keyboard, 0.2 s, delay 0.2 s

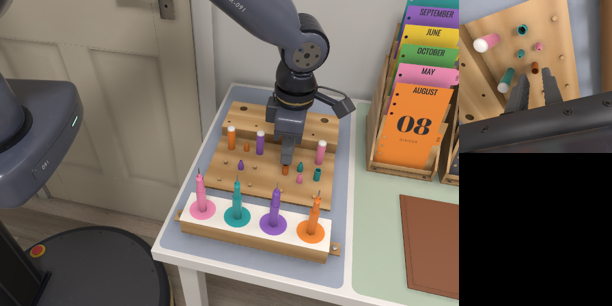R 104 479 508, 0 100 0, -26 0 -97, 22. Base. Camera 537, -1 69 73, 100 2 0

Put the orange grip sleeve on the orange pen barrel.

> f1 w1
